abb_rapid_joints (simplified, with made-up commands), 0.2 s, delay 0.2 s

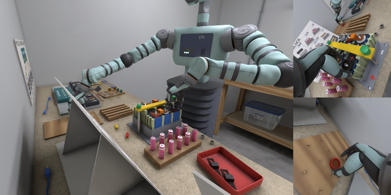R joints 49 40 -38 48 60 -52 33, 641 -366 40, 0 0 -100, 99 -10 0, 32, tips 12 9 105, 13 70 106, 5 37 62. L joints 49 46 -60 121 63 -77 61, 401 58 121, 0 0 -100, -74 68 1, 30, tips 13 -10 105, 13 -68 106, 5 -37 63. Torso joints 353. Base. Camera 966 331 378, -75 -57 -34, -61 79 2
T_ROB_R: MoveAbsJ [48.8,39.6,-38.0,48.0,60.5,-52.4,33.5], v10, fine, tool0;
T_ROB_R: g_MoveTo 32.1;
T_ROB_R: Set_thumb [12.3,8.5,104.7];
T_ROB_R: Set_index [12.8,69.8,105.5];
T_ROB_R: Set_middle [5.2,36.6,62.5];
T_ROB_L: MoveAbsJ [49.0,46.0,-60.4,120.7,63.0,-77.0,60.6], v10, fine, tool0;
T_ROB_L: g_MoveTo 29.6;
T_ROB_L: Set_thumb [12.9,-10.4,104.8];
T_ROB_L: Set_index [12.7,-68.5,105.6];
T_ROB_L: Set_middle [5.1,-36.6,62.5];
Set_torso [353.4];
Set_base [0.0,0.0,0.0];

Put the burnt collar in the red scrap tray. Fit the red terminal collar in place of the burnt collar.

T_ROB_R: MoveAbsJ [49.1,37.2,-38.6,43.8,57.2,-49.7,35.4], v100, fine, tool0;
T_ROB_R: g_MoveTo 22.7;
T_ROB_R: Set_thumb [12.3,14.0,104.7];
T_ROB_R: Set_index [12.8,64.8,105.5];
T_ROB_R: Set_middle [5.2,36.6,62.6];
T_ROB_L: MoveAbsJ [48.4,45.7,-60.6,120.4,62.0,-76.5,60.4], v20, fine, tool0;
T_ROB_L: g_MoveTo 18.4;
T_ROB_L: Set_thumb [12.9,-17.3,104.9];
T_ROB_L: Set_index [12.7,-62.4,105.6];
T_ROB_L: Set_middle [5.1,-36.6,62.7];
Set_base [-0.2,0.1,0.0];
